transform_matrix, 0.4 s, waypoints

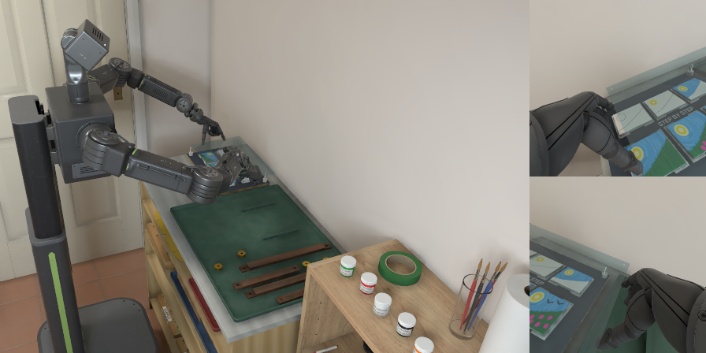R 616 -55 918, -1 42 -91, 100 1 0, 59, tips 10 -8 103, 12 90 103, 5 37 62, -8 34 55, -18 32 50. L 608 288 919, 1 -42 -91, -100 -3 1, 61, tips 13 10 103, 13 -90 104, 6 -37 62, -8 -34 56, -18 -33 50. Base. Camera -126 -1619 2000, 39 76 -52, 90 -43 6
right matrix: -0.011 1.000 -0.010 0.616 0.908 0.014 0.418 -0.055 0.418 -0.005 -0.908 0.918; gripper: 0.059; thumb: 0.010 -0.008 0.103; index: 0.012 0.090 0.103; middle: 0.005 0.037 0.062; ring: -0.008 0.034 0.055; little: -0.018 0.032 0.050
left matrix: 0.032 -0.999 0.008 0.608 -0.907 -0.032 -0.420 0.288 0.420 0.006 -0.908 0.919; gripper: 0.061; thumb: 0.013 0.010 0.103; index: 0.013 -0.090 0.104; middle: 0.006 -0.037 0.062; ring: -0.008 -0.034 0.056; little: -0.018 -0.033 0.050
base: 0.000 0.000 0.000

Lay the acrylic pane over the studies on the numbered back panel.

right matrix: -0.013 1.000 -0.003 0.614 0.907 0.013 0.421 -0.003 0.421 0.002 -0.907 0.901; gripper: 0.057; thumb: 0.014 -0.007 0.103; index: 0.017 0.090 0.103; little: -0.018 0.033 0.049
left matrix: 0.018 -1.000 0.007 0.607 -0.908 -0.019 -0.418 0.332 0.418 0.001 -0.908 0.900; gripper: 0.058; thumb: 0.020 0.009 0.104; index: 0.017 -0.090 0.104; ring: -0.008 -0.033 0.055
base: 0.000 0.001 0.000
